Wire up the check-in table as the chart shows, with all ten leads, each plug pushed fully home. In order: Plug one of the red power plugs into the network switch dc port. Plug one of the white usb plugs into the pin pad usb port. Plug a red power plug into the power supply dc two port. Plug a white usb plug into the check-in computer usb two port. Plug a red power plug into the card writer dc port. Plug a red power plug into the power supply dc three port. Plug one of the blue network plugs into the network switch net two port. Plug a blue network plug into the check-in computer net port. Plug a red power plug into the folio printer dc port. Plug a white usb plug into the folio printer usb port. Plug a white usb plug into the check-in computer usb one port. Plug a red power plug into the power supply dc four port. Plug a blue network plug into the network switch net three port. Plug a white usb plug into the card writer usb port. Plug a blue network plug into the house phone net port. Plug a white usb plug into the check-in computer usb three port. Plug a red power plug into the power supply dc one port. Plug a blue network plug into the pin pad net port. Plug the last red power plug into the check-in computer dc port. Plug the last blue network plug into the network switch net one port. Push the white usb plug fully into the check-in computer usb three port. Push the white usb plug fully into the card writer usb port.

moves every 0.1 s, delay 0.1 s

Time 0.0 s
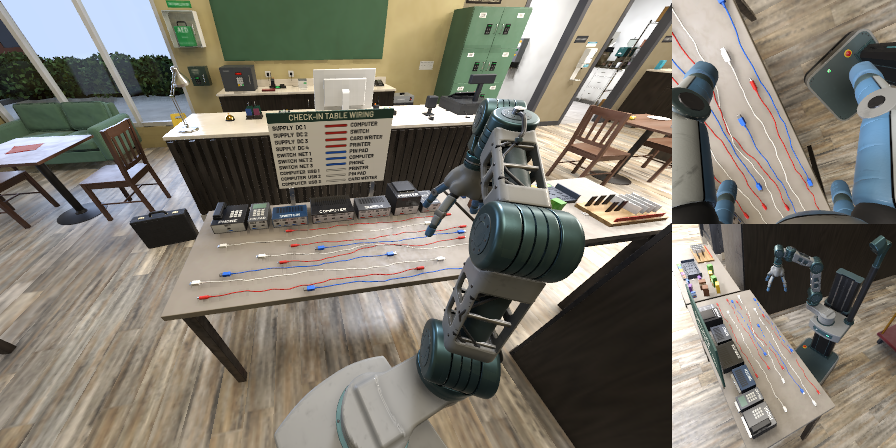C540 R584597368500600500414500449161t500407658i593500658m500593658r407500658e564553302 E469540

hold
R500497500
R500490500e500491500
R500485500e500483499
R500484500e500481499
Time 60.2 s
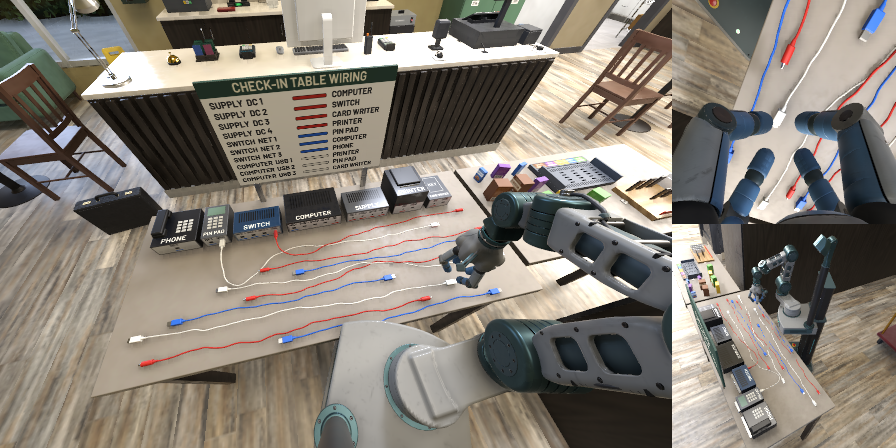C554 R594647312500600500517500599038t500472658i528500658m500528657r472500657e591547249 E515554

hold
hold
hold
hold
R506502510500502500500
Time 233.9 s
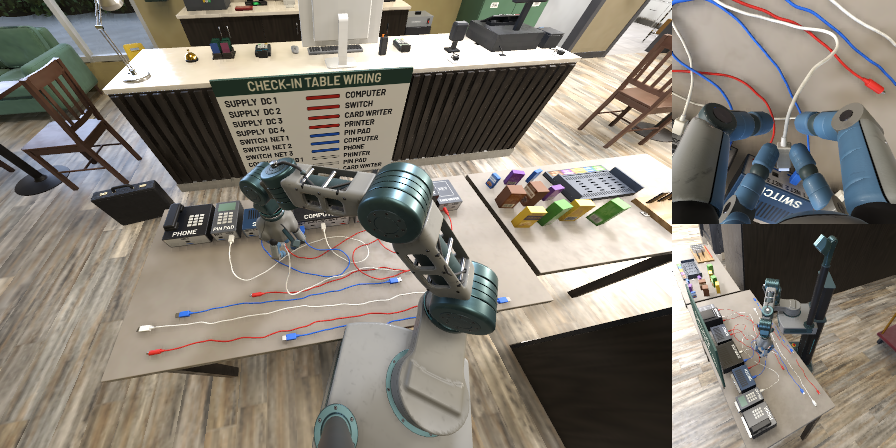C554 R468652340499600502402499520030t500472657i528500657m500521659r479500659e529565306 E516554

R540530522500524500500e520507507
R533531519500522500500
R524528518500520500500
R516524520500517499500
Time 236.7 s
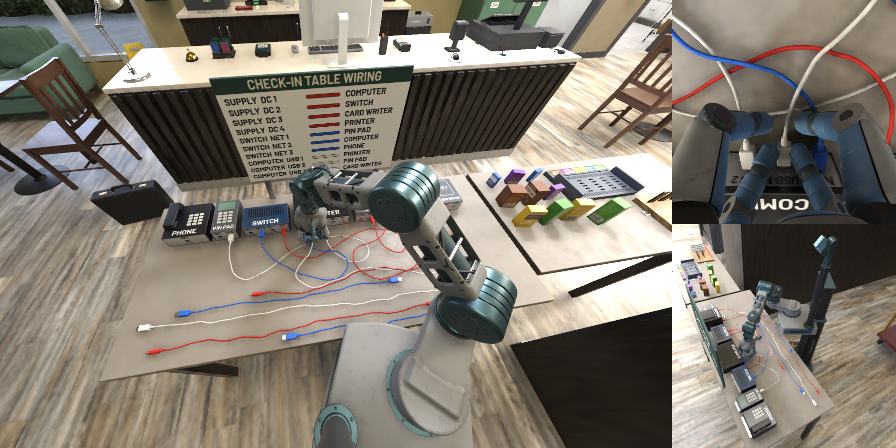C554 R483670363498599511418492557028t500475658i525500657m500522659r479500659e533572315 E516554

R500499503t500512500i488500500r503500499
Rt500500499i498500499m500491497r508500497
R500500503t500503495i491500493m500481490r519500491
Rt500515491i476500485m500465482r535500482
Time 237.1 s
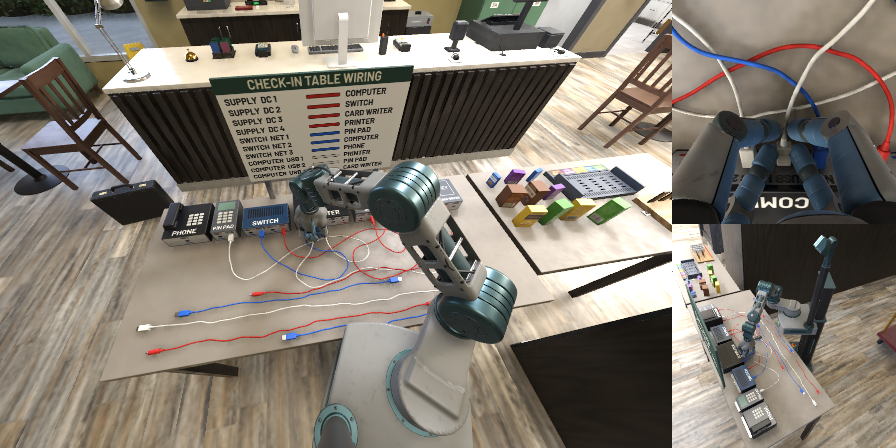C554 R483670363498599511418492557019t500483655i515500654m500520658r480500658e533572315 E516554

R499500504t500522488i469500480m500458474r542500474
Ri476500484m500458473r542500473
R499500504t500513493i481500487m500458472r542500472
Ri481500487
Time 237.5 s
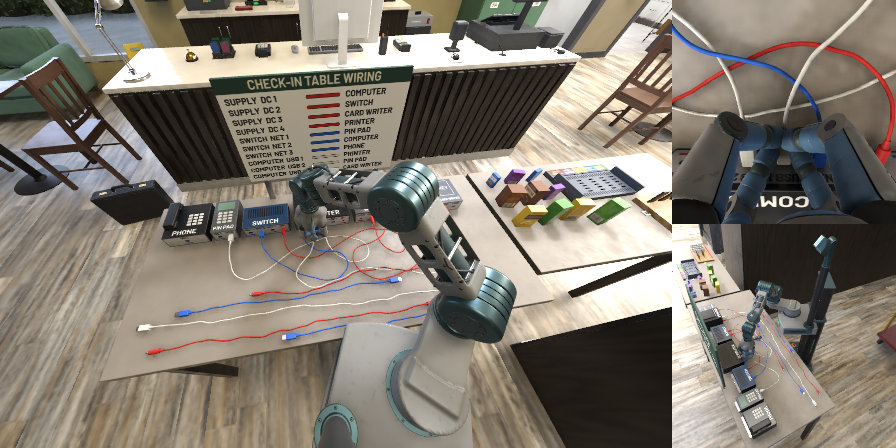C554 R483670364499599511418493557011t500490653i507500651m500519659r480500660e532572315 E516554

R499501505
R499501506501500501500
R499500506502500501500m500459472
R499500507503500501500t500512492i482500487m500459473r541500473
R499500507504500501500t500510494i485500489m500460474r541500474
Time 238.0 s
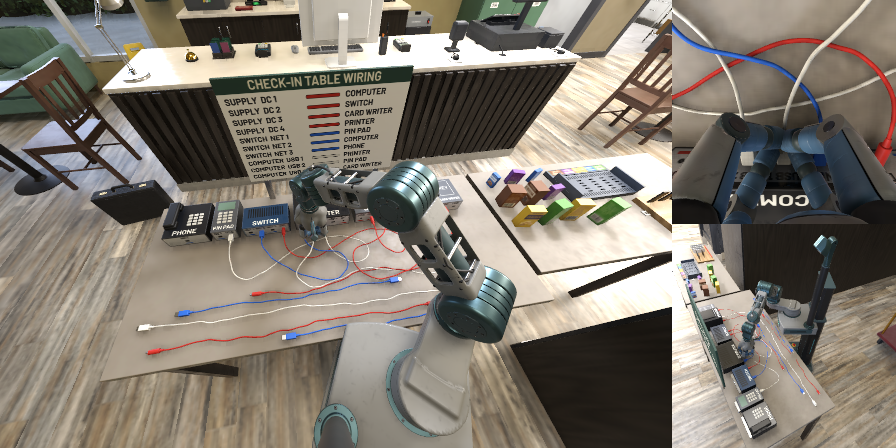C554 R483670365498599512418492557009t500491652i505500650m500519660r480500660e532572315 E516554

R499500507t500510494i485500490m500461475r540500475
Rt500510494i486500490r539500475
R499500503502501501500t500510494i486500491m500462476r538500476
R500500498503501501500t500510494i487500491m500463477r537500477
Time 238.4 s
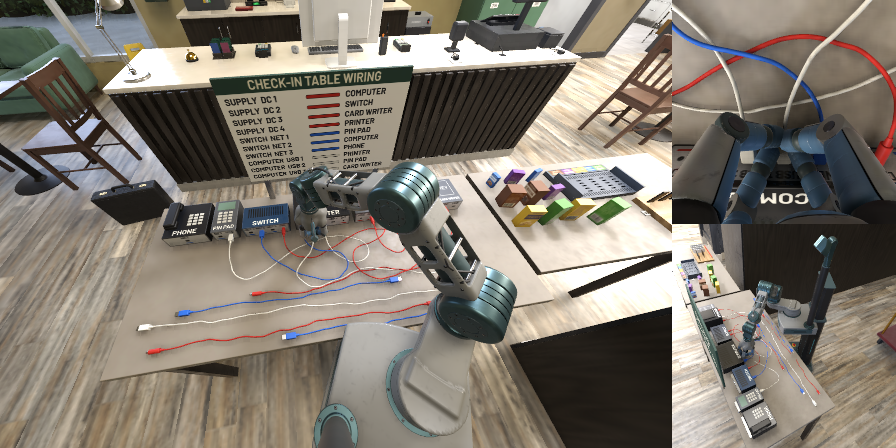C554 R483670365498599515418489557011t500489653i506500651m500519660r480500660e532572314 E516554

R501500498t500510494
R501500498i488500492m500463477
Rm500464477r536500477
hold
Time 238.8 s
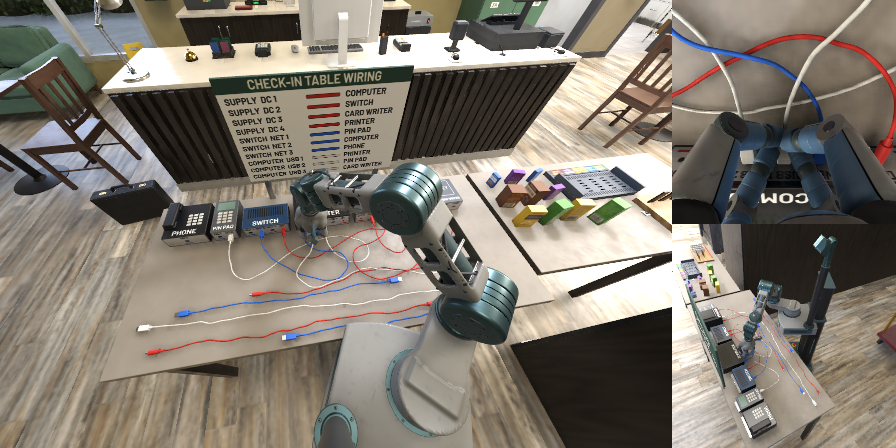C554 R483670364497599517419488557012t500489653i506500651m500520660r480500660e533571313 E516554

Rt500509494m500464478r536500478
Rt500503498i496500497m500474485r526500485
R501500498501500500500t500492501i510500503m500493493r507500493
R501500497502500500500t500485504i521500507m500507497r494500497
R501500497503500500500t500486504i523500507m500508497r492500497
R501498496503500501500i521500506m500508498r492500498
R500496496503500501500t500496501i510500502r495500500
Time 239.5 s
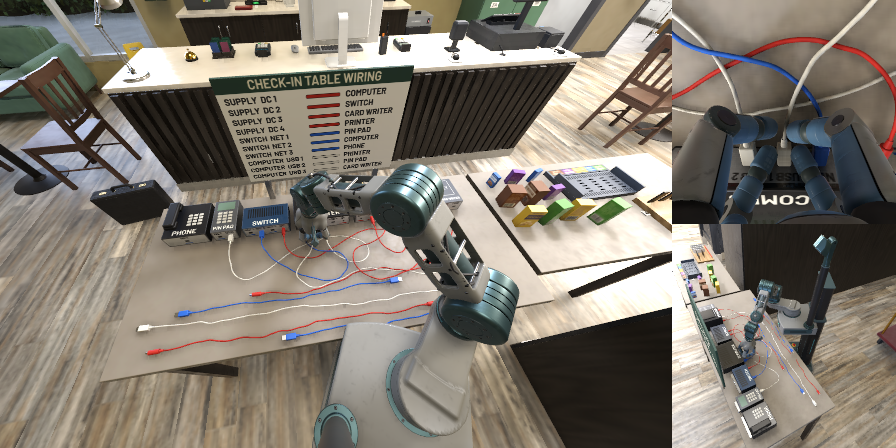C554 R483670363496598520419485556035t500473657i527500657m500527657r473500657e534570311 E516554

R501491493i502500500m500501500r499500500
R500486489i498500500
R498487479e506493485
R494491469499498499500i498500500
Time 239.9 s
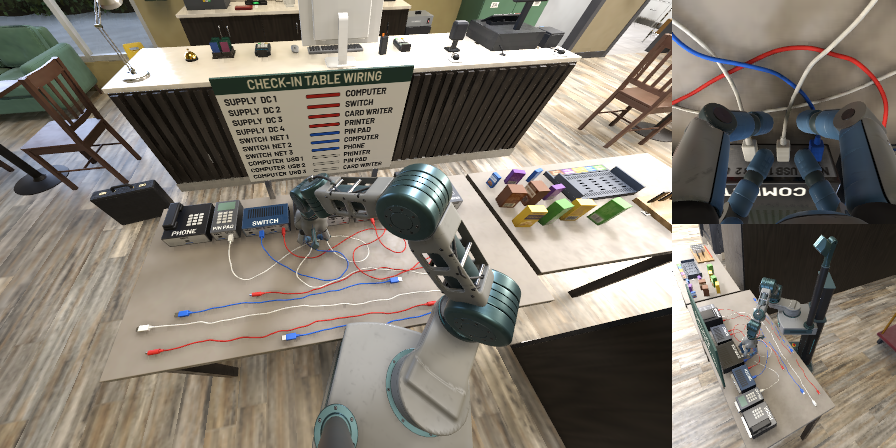C554 R483666358496597522419484556038t500472658i529500658m500529657r472500657e536568306 E516554

R490495465498490499500r500500501
R486499466497480499500
R485500469496474499500
R483500471496473498500
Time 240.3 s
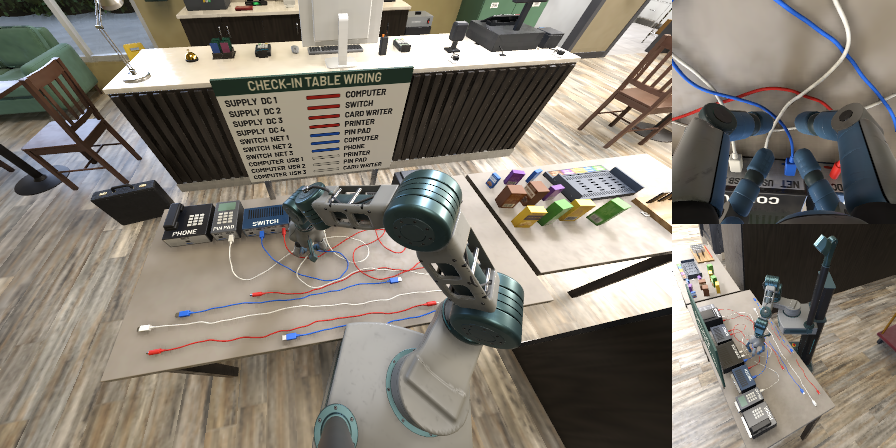C554 R478665345493598518409486540038t500472658i528500658m500528657r472500658e536565301 E516554

R481500473496472498500
R479500473496472498500
R479499474497472497500
R478499475497472497500
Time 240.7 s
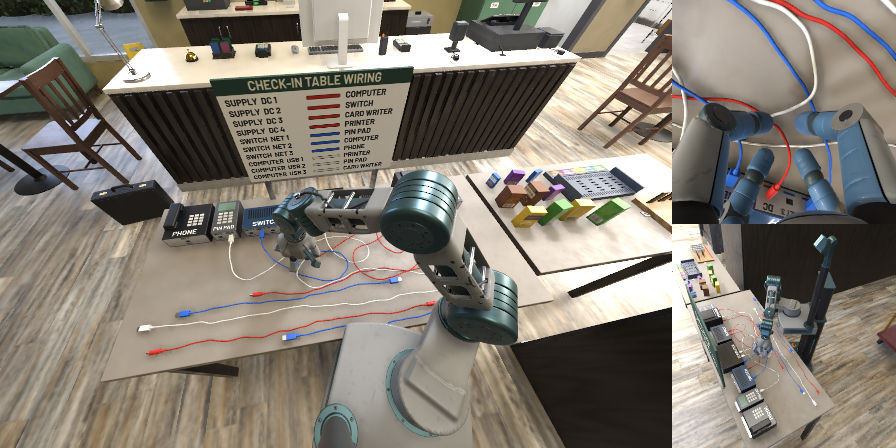C554 R469665332491599509401491495038t500472658i528500658m500528657r472500658e532565300 E516554

R478499475497472497500
R478500475498473497500
R478500475499473496500e481507496
R477500475499472496500e479510496
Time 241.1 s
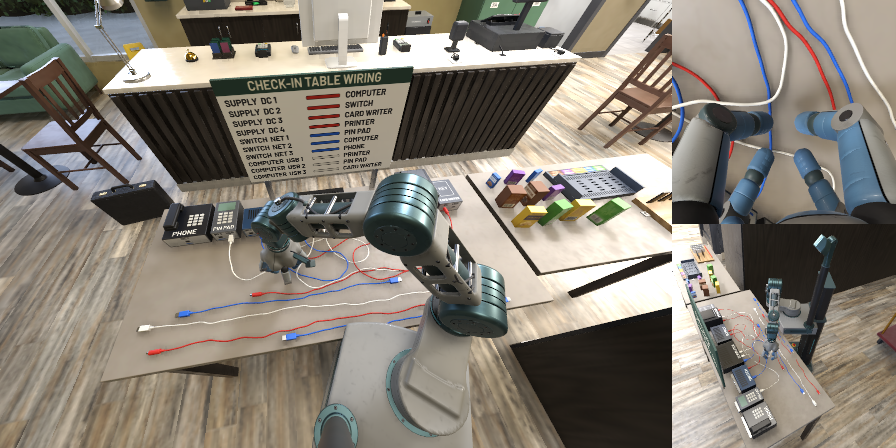C554 R460665321494600503410496456038t500472658i528500658m500528657r472500658e524567299 E516554

R477499475499473496500
R478499476499474496500
R481500480499478497500
R486500485500484498500
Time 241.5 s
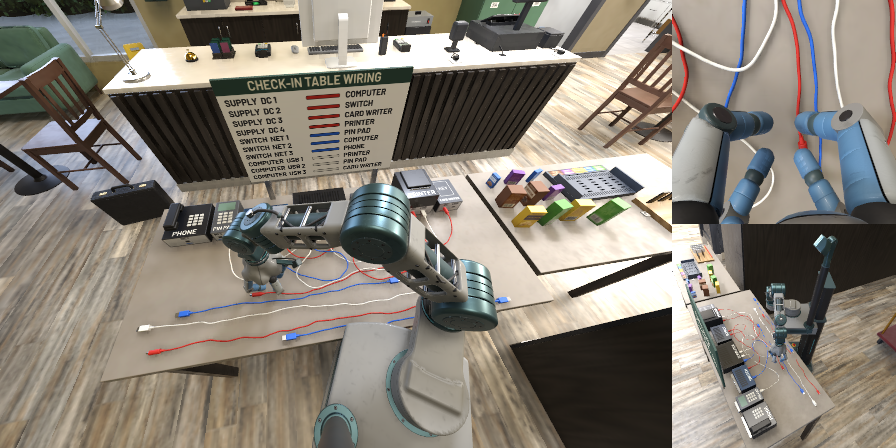C554 R451665312499600500431499428038t500472658i528500658m500528657r472500658e515570297 E516554

R492500492500491499500
hold
hold
R501499500
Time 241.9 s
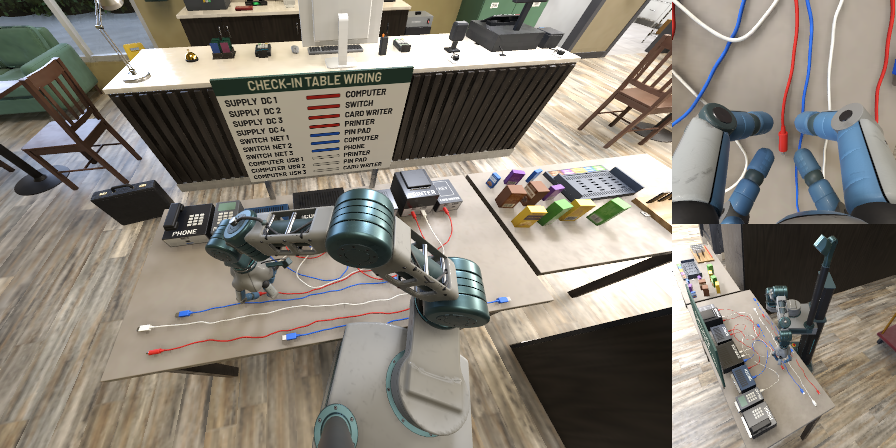C554 R448665309500600500439500420038t500472658i528500658m500528657r472500658e513571297 E516554

R500501499
R497509500500501501500
R495517500
R495519500500500501500
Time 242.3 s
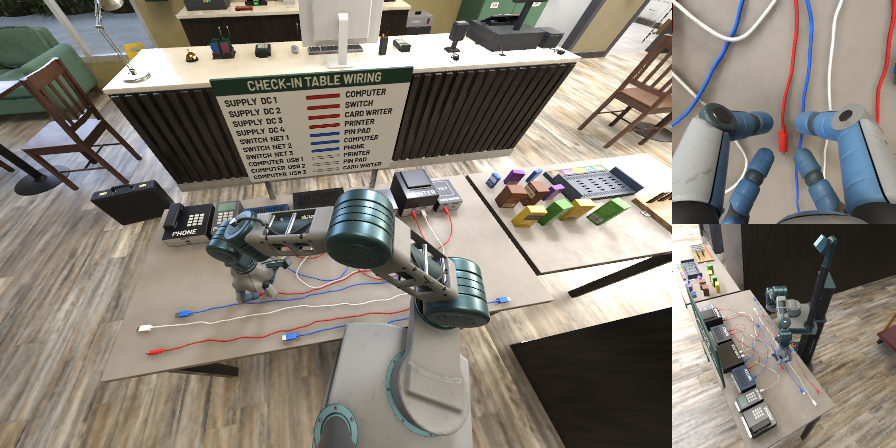C554 R448667309500600500439499421038t500472658i528500658m500528657r472500658e512572297 E516554

R497517500500500501500
R498513500
R500510500
hold
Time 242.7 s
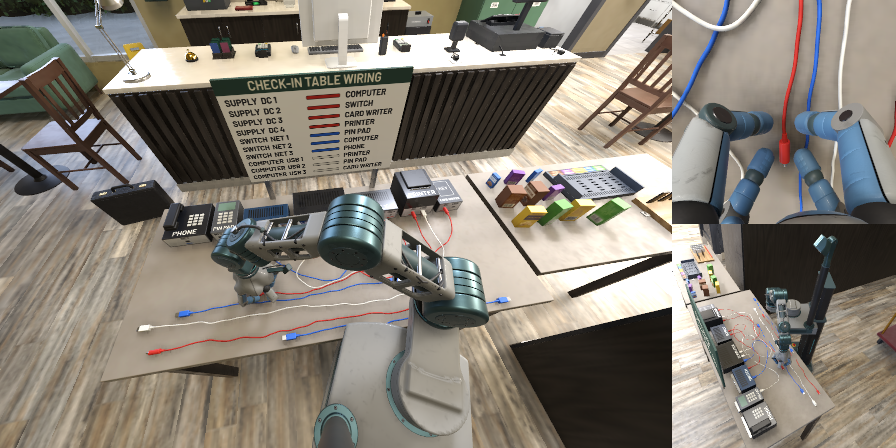C554 R446674309499600500439499421038t500472658i528500658m500528657r472500658e509575297 E516554

hold
hold
Rm500494501r506500501
hold
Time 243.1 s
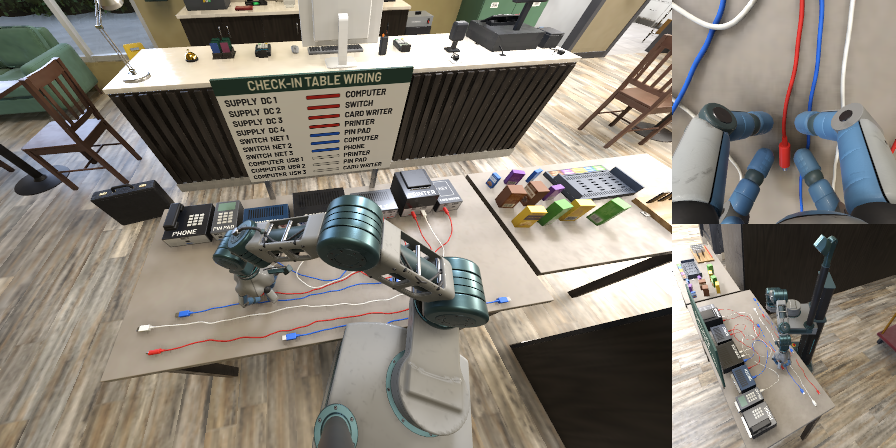C554 R446675309499600500439499421037t500472658i528500658m500527657r473500658e510575297 E516554

R500500500m500494501r506500501
Rm500494501r506500501
Rm500494500r506500500
Rm500494500r507500499
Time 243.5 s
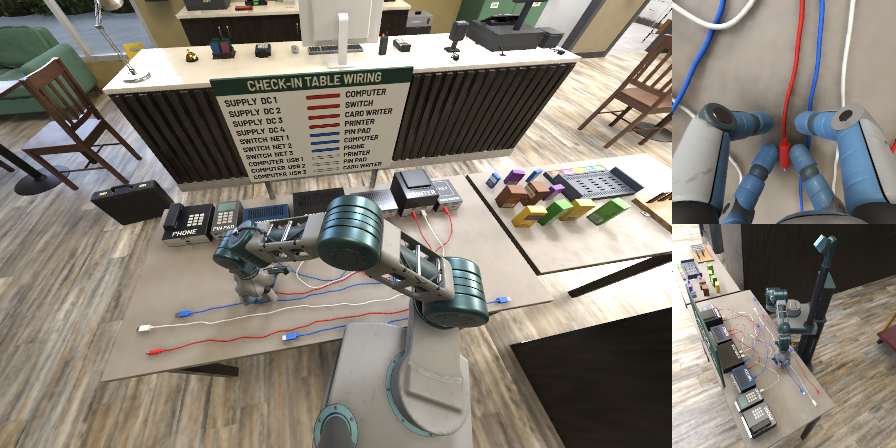C554 R446675310499600500439499421028t500472658i528500658m500519658r481500659e509575297 E516554

Rm500493500r508500498
Rm500494499
Rm500493499r508500498
Rm500491498r508500498
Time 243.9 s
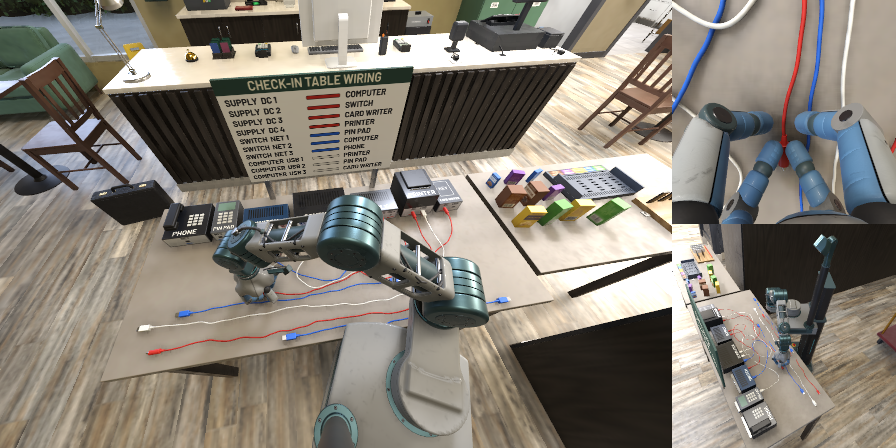C554 R446674309498600500439499421025t500472658i528500658m500515659r485500659e509575297 E516554

Rm500491497r509500497
Rm500488495r510500496
Rm500488494r512500494
R501497500m500489494
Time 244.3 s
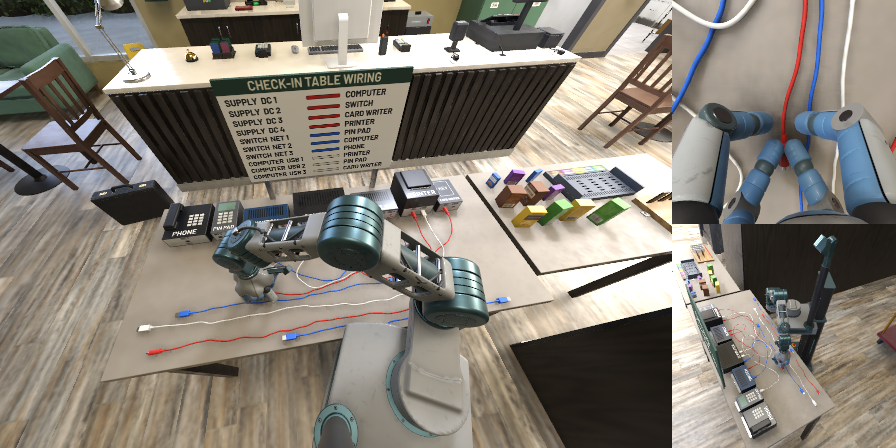C554 R446674310498600500439499421023t500472658i528500658m500514659r486500659e510575297 E516554

R501492500
R501485500
R502481501500502500500
R505477502500505500500
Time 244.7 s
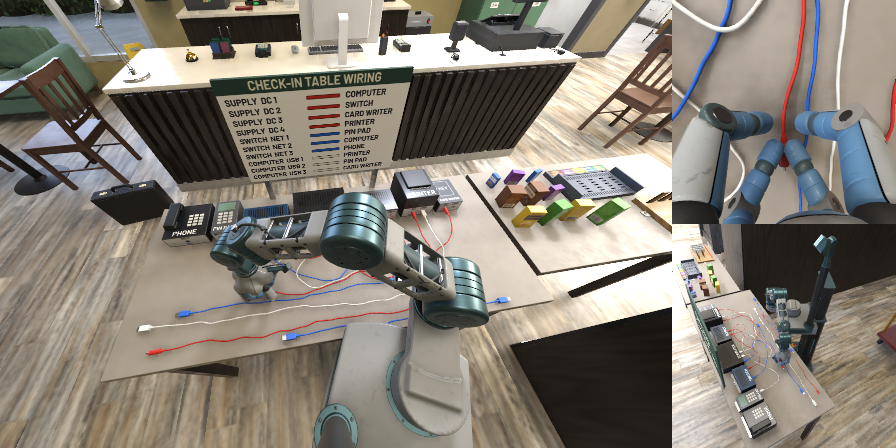C554 R447668310498600500437499422023t500472658i528500658m500514659r486500659e512572297 E516554

R509473503500508500500
R512469504500509500500
R515465506500511499500
R520463508500512499500
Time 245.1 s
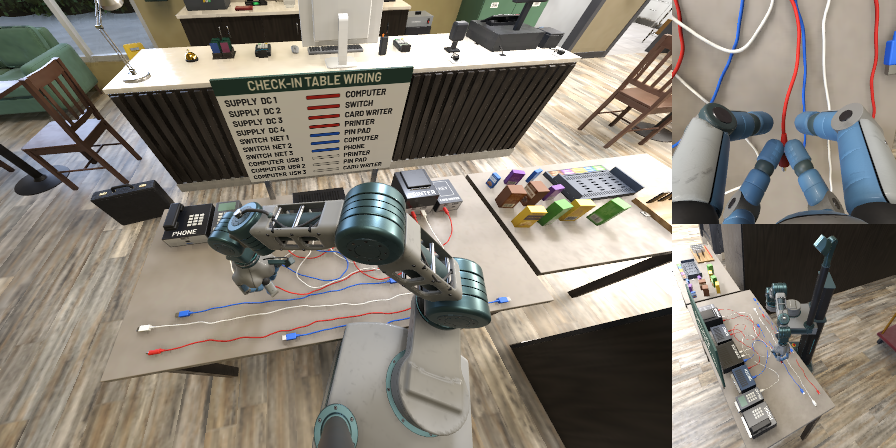C554 R453654312498600500426499432023t500472658i528500658m500514659r486500659e519566296 E516554

R527463511500514499500
R537469516500515499500
R545478520500516499500
R552489522499517499500e542490498
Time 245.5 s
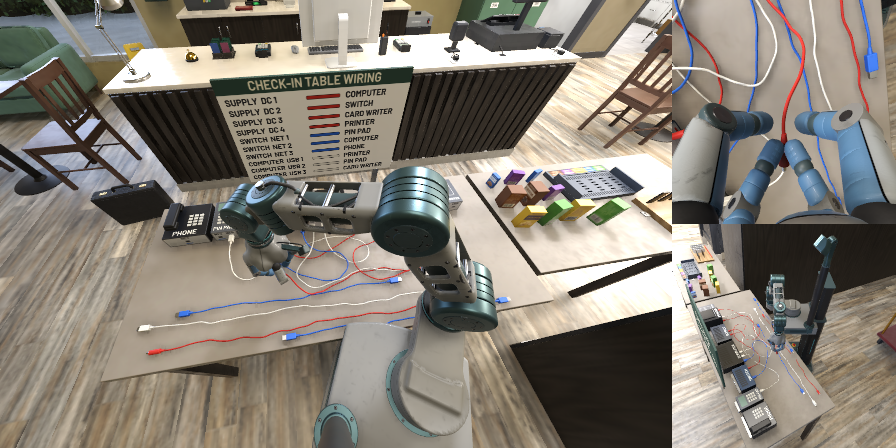C554 R466643318499600501415499448023t500472658i528500658m500514659r487500659e533558296 E516554

R556497524499518499500e542492497
R557501525500518499500e538493496
R556503525500518499500
R556504525499518499500
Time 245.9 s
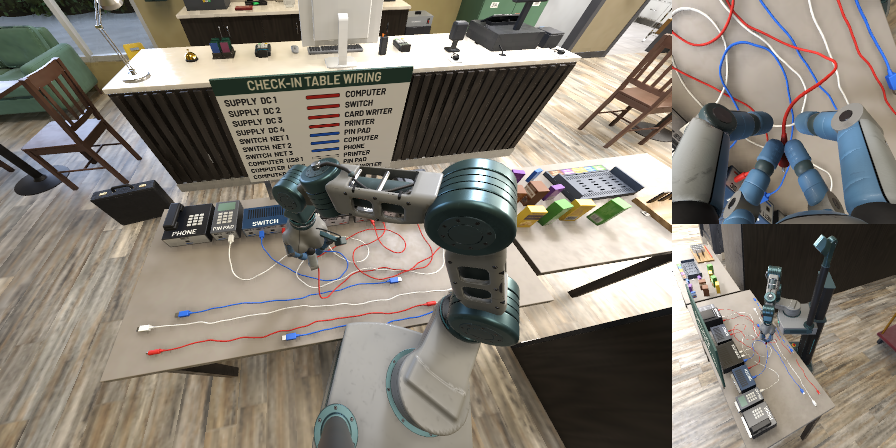C554 R490643328499600501404500472023t500472658i528500658m500514659r487500659e550555294 E516554

R557504526499518499500
R557503526500518499500
R556504525500518499500
R556507525500518499500
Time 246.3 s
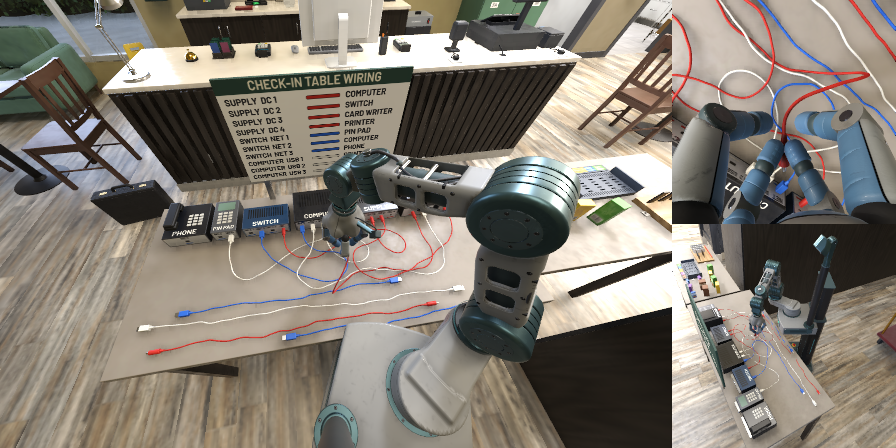C554 R514644339500600500400500499023t500472658i528500658m500514659r487500659e563553293 E516554

R555511525500518499500
R554515525500518499500
R552520525500518500500
R551525523500517500500
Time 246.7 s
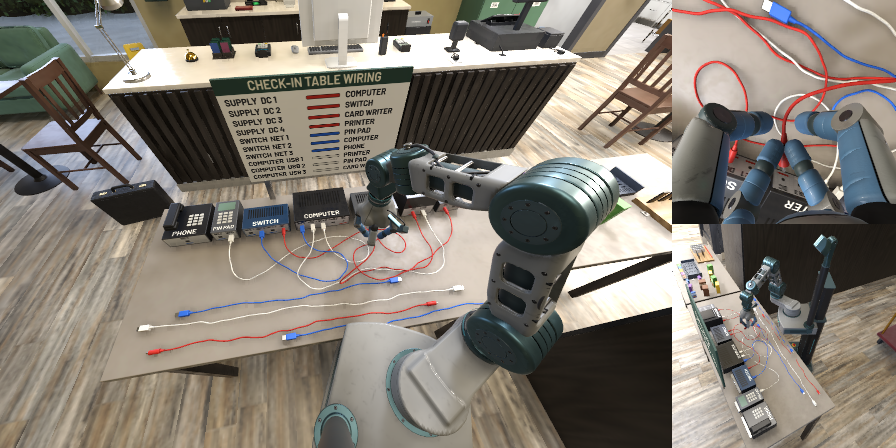C554 R537651349500600499403500525023t500472658i528500658m500514659r487500659e571554294 E516554

R548527522500517499500
R544527520500516499500
R538525519500515500500e512513515
R530522519500513500500e510515515
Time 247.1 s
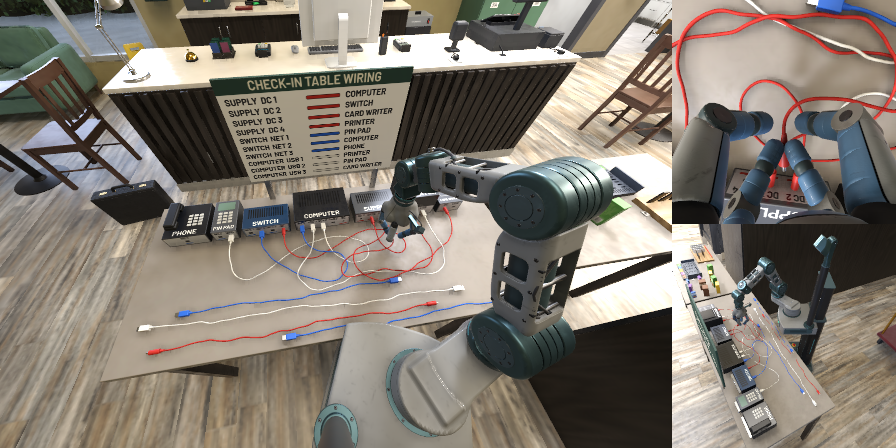C554 R558663359500600498413501550023t500472658i528500658m500514659r487500659e576558301 E516554

R520519520501511499500
R508514523501507499500
R499510523501503500500
R497506519500501500500
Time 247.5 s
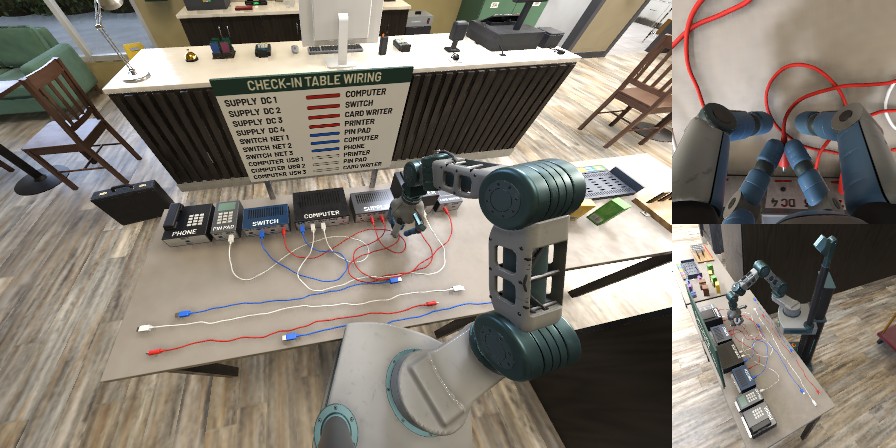C554 R561669367500600498418501557023t500472658i528500658m500514659r487500659e576564310 E516554

R497504514
R498502508
R500501502501500500500
R500500500
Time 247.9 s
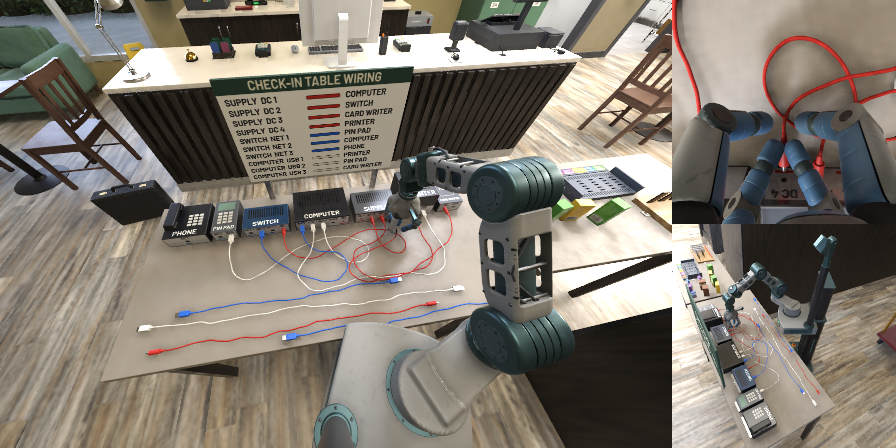C554 R561670371500600498418501557023t500472658i528500658m500514659r487500659e575566313 E516554

hold
hold
hold
R499499504500501500500
R498499509
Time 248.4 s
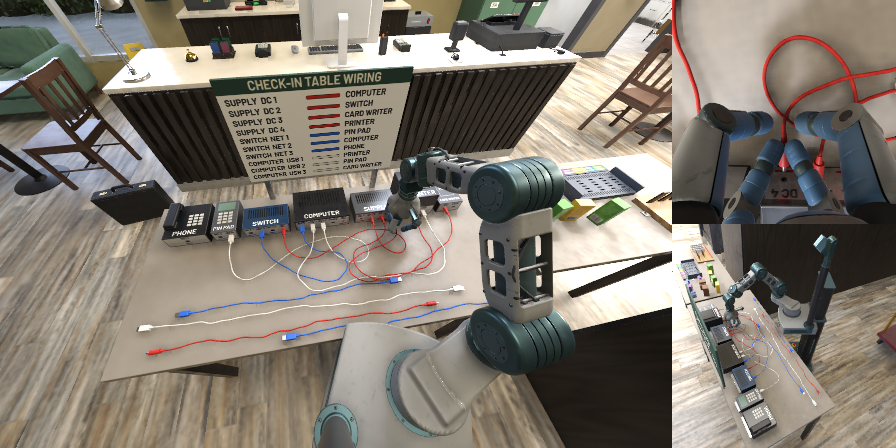C554 R560670372500600498418501558023t500472658i528500658m500514659r487500659e575566314 E516554

R497500509500501500500
R498500506
R500500503501500500500
R500500502502500500500
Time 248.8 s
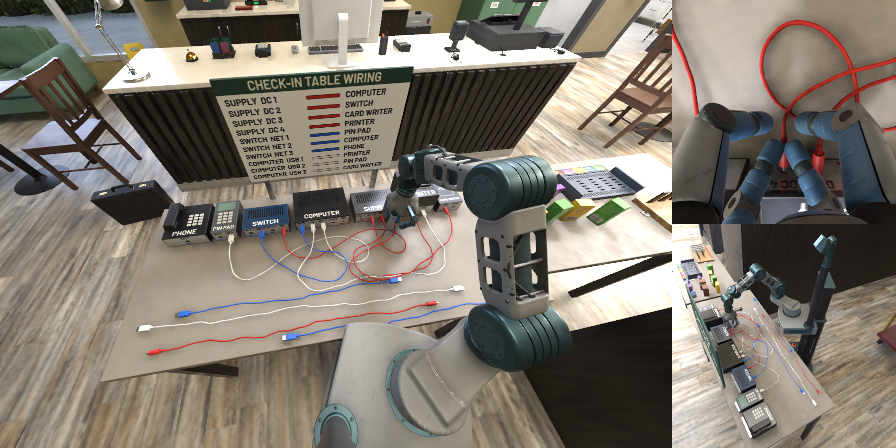C554 R560670374500600499419501558023t500472658i528500658m500514659r487500659e574567315 E516554

R500500502503500500500
R500499502504500501500
R500499502505500501500
R499499502505500501500
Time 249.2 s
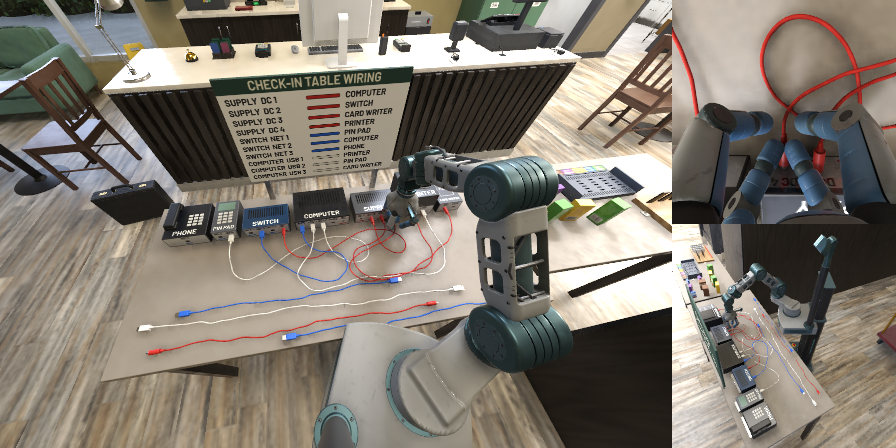C554 R560670375500600503419498558023t500472658i528500658m500514659r487500659e575566313 E516554

R499499502504500501500
hold
hold
hold
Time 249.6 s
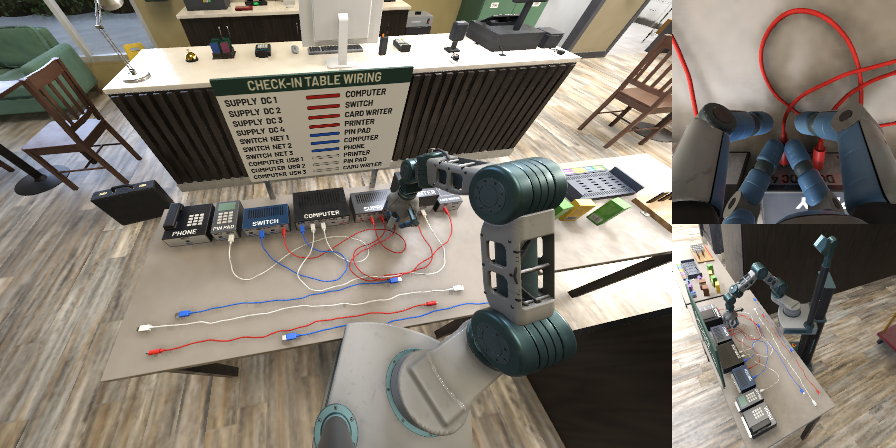C554 R560670375499600507419495558023t500472658i528500658m500514659r487500659e575566312 E516554

hold
Rm500498499r501500499
R500500500m500499500r501500500
R500500498t500498500i502500500m500502500r498500500
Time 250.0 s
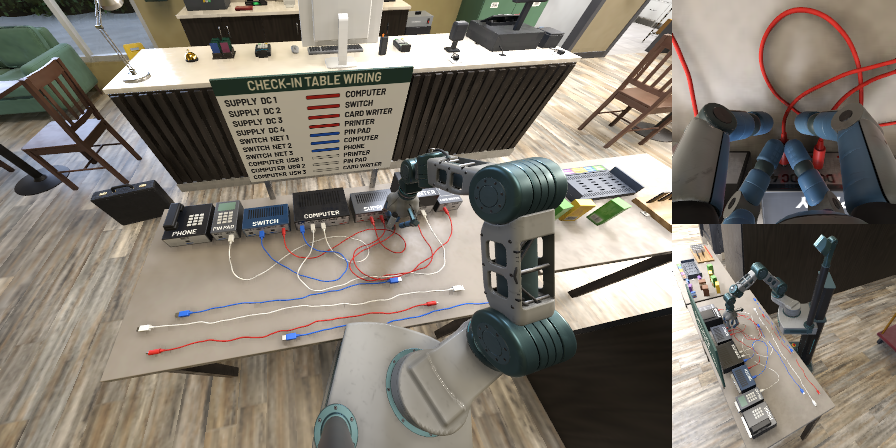C554 R560670375499600507419495558023t500472658i528500658m500514659r486500659e575566312 E516554

R500500496m500503500r497500500
R501500493499500500500t500502500i498500500
R502501492497501499500t500504500i496500500
R501503494493501499500t500504500m500510499r490500499
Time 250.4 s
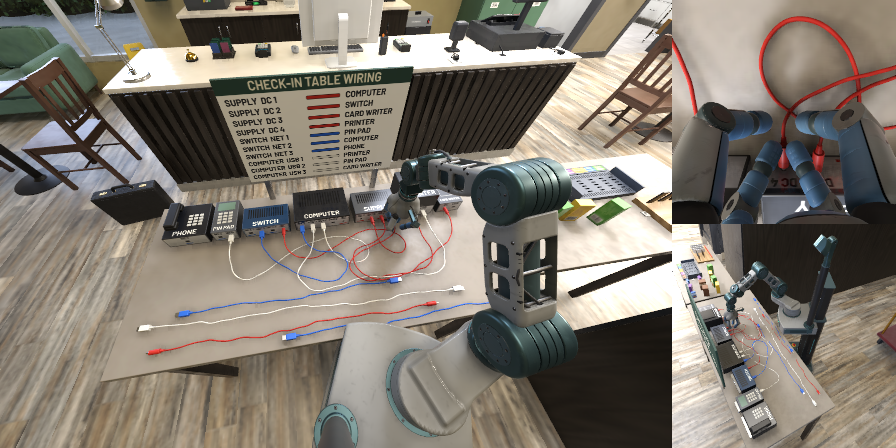C554 R560670373499600505419496559025t500473658i528500658m500517659r484500659e575565311 E516554

R500506497489500498500
R500507500487500498500
R500506501488500498500m500503499r497500499
R500504501493500499500
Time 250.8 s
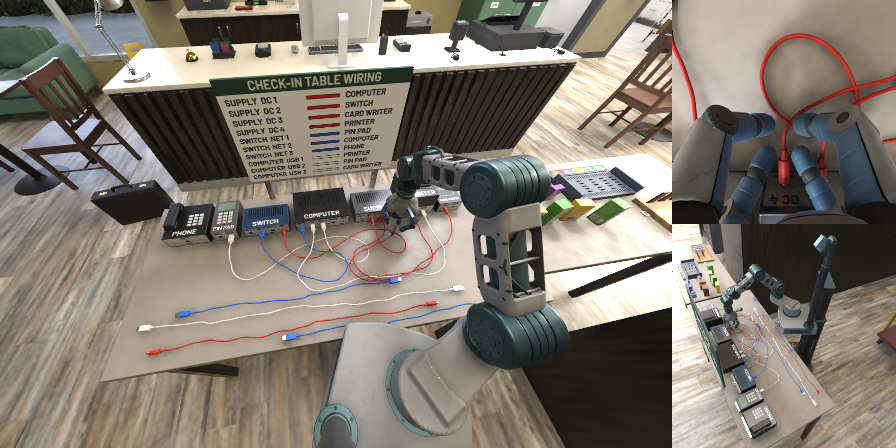C554 R560672371502599489419508559032t500475658i525500658m500525658r475500658e573569319 E516554

hold
R500500500
hold
hold
R500499500
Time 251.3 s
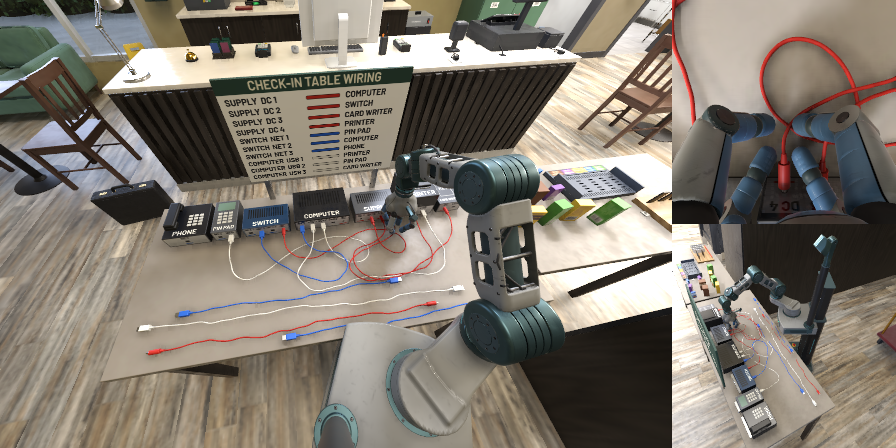C554 R560673371502599487419509558032t500475658i525500658m500525657r476500657e573570320 E516554

R500498501r498500501
hold
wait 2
R500499500m500494501r506500500
hold
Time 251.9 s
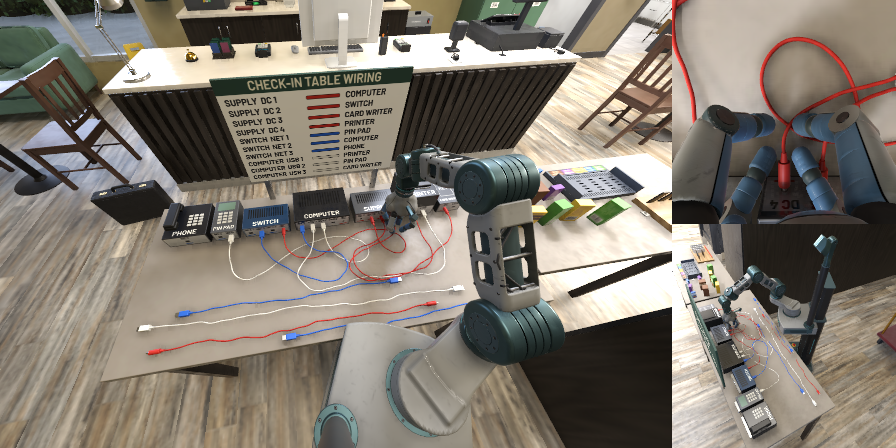C554 R560672372502599487419509559031t500475658i525500658m500525658r476500658e573570320 E516554

hold
Rm500494500r502500500
Rm500494500
Rm500494500
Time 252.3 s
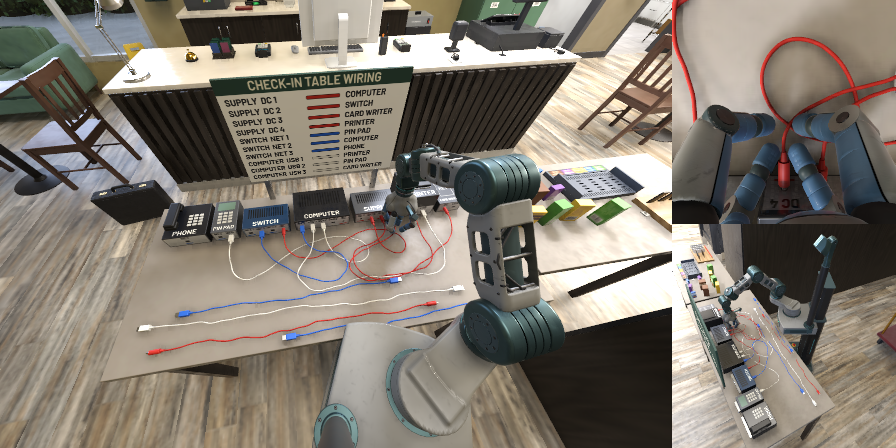C554 R560672372502599487419509558025t500475658i525500658m500518658r481500658e573570320 E516554

Rm500494500
Rm500494499
hold
hold
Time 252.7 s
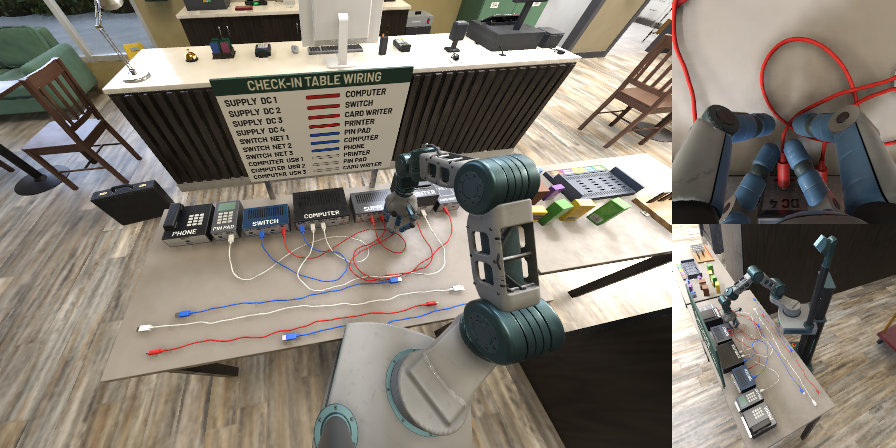C554 R560672371502599487419509558018t500475658i525500658m500511658r481500658e573570320 E516554

R500499501
R500498503
R500499503503500500500
R500499503508500501500r501500501
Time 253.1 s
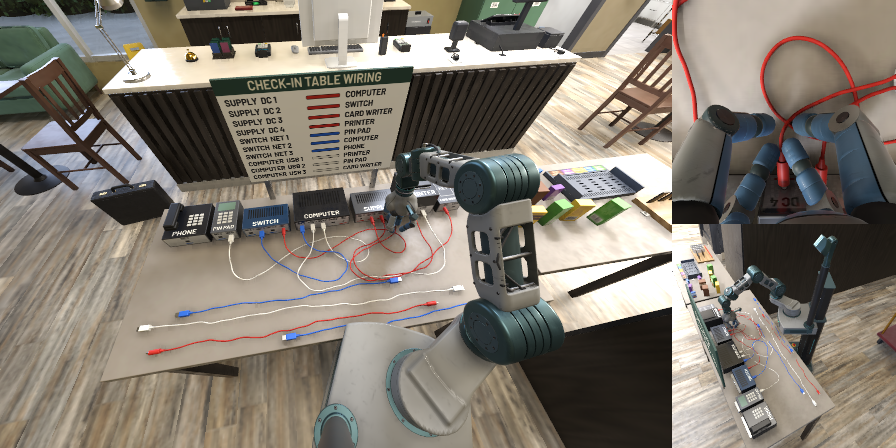C554 R560672372502599488419509558016t500475658i525500658m500510658r480500658e573570320 E516554

R499499503513500502500m500499499r503500500
R499499503515500503500r504500500
R499499504515500503500
R499499506512500502500
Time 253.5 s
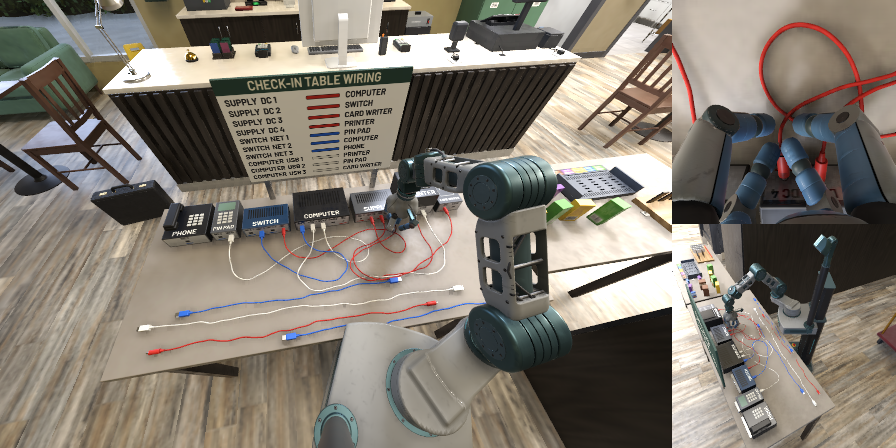C554 R560672373499600505419497559016t500475658i525500658m500509657r482500659e575565312 E516554

R498499508508499501500m500500501
R497500509
R496500509
R496501509m500502501
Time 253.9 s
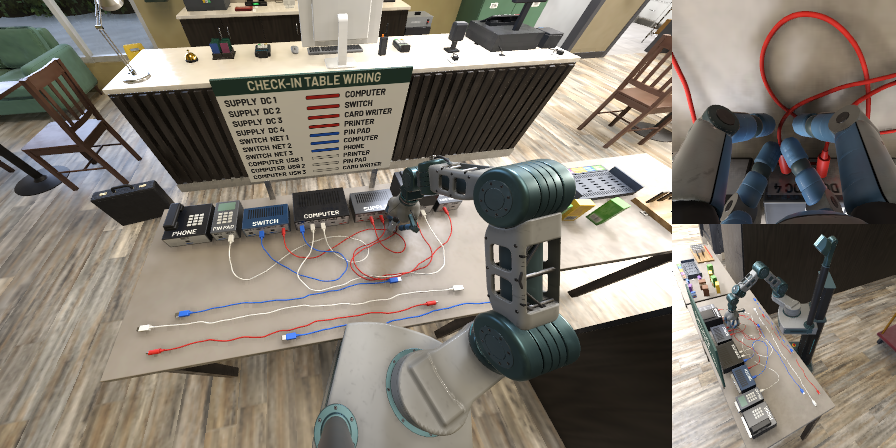C554 R560672374499599513419491559015t500475658i525500658m500508657r483500659e576565311 E516554

R496501509m500503501
R495501508m500505501
R496500503m500505502
R498498499m500506502
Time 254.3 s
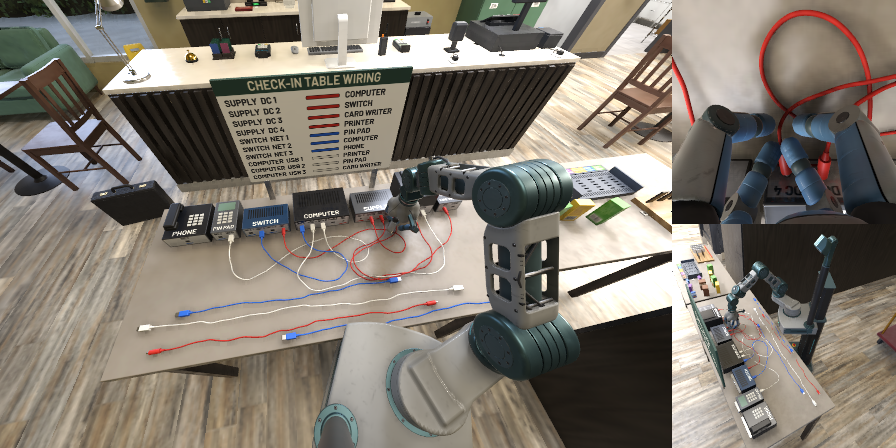C554 R560673374499599513420491559017t500475658i525500658m500510657r483500659e576565310 E516554

R499498499
R499499500
Rm500495499
Rm500493499
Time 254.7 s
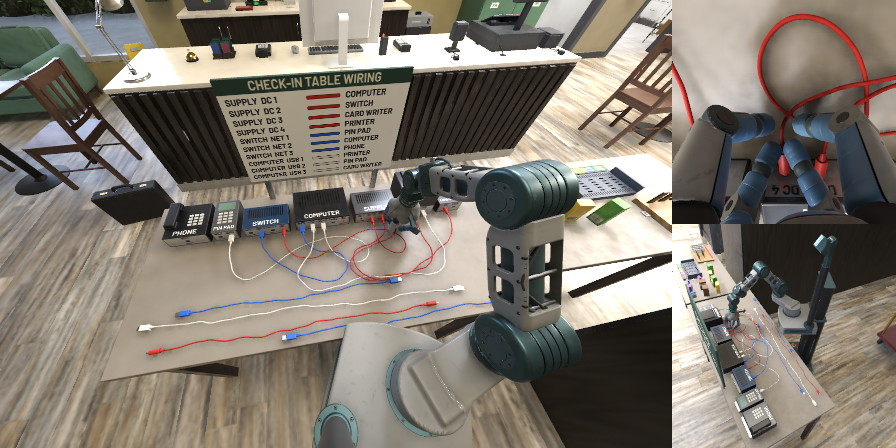C554 R560673373498599514419490558019t500475658i525500658m500513658r483500659e576564309 E516554

Rm500496499
R499501500m500500499r501500500
R499502498t500499500i501500500m500503499r499500500
R500501496t500496500i504500500m500505500r497500500
